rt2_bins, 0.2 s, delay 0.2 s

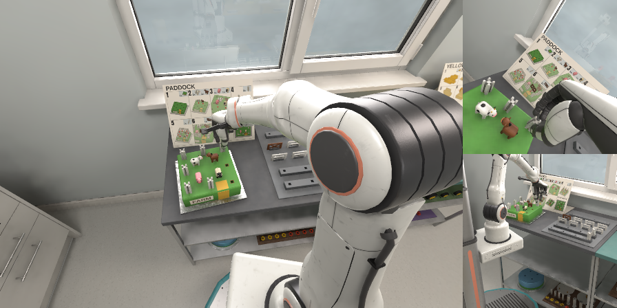R 593 291 138, 3 1 -100, 88 48 3, 19, tips 22 47 177, 34 88 178, 8 87 178, -15 61 80, -31 59 72. Base. Camera 18 169 744, 64 9 -76, 14 -99 0

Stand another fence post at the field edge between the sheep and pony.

0 131 97 136 127 129 126 166 128 123 127 128 133 128 128 133 127 128 128 132 128 127 132 128 128 128
